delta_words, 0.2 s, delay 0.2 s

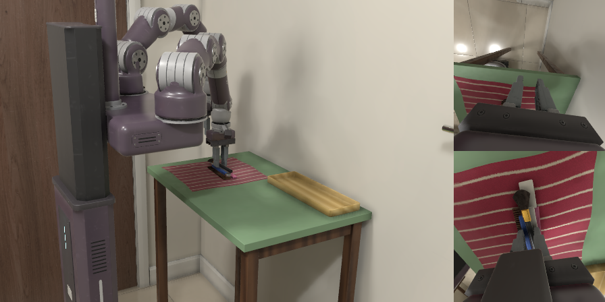R -14 562 1701, 0 100 1, 89 0 46, 21. L -52 499 1898, 0 100 0, 90 -1 43, 27. Base. Camera 597, 1 29 96, 100 -2 0

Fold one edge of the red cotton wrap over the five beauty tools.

R right 17 up 39 near 5 L right 43 down 11 near 21 ccw 1 B500500500
